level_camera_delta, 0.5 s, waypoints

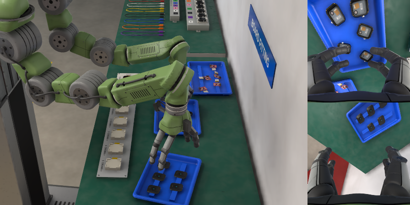R 61 831 987, 0 100 0, 74 0 68, 126, tips 18 -74 147, 18 74 147, -18 74 147, -18 -74 147. L 89 1018 1533, -1 100 -4, -95 0 31, 47, tips 18 31 131, 18 -31 131, -18 -31 131, -18 31 131. Base. Camera 1883, 0 55 83, 100 0 0

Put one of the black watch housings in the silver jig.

R500500500 L513511501496590503501t500500500i500500500m500500500r500500500 B500500500
